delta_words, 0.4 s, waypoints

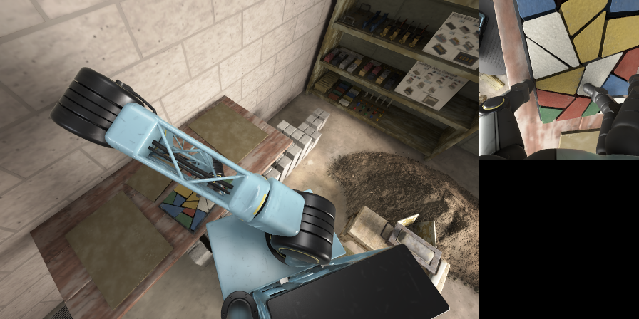R -142 969 404, -13 99 8, -75 -15 65, 94, tips 0 -61 176, 30 124 157, 0 57 178, -30 124 157. Base. Camera 1024, 0 85 52, 100 0 0

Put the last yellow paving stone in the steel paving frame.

R up 11 away 1 open 1t500500500i500500500m500500500 B500500500
